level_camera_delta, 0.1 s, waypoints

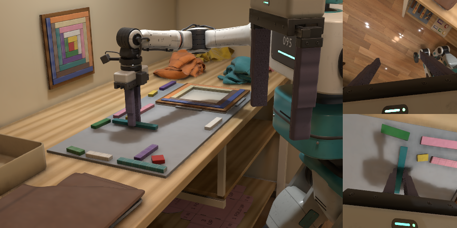R -127 475 1301, 1 100 -1, 45 0 89, 20. L 144 206 585, 0 100 0, -19 0 98, 128. Base. Camera 507, -1 33 94, 100 2 0

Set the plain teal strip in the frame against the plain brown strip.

R508481507500500500491 L501500499 B500500500
